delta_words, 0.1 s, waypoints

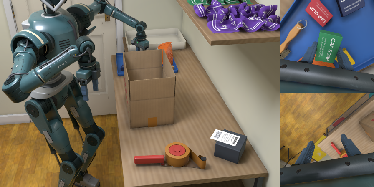R -212 699 1141, 1 100 0, 37 0 93, 70. L -8 952 2017, -1 100 1, -65 -1 76, 50. Base. Camera 1828, -1 53 85, 100 1 0

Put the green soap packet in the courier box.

R right 0 tipaway 0 L right 21 up 55 near 95 cw 25 close 3 B500500500
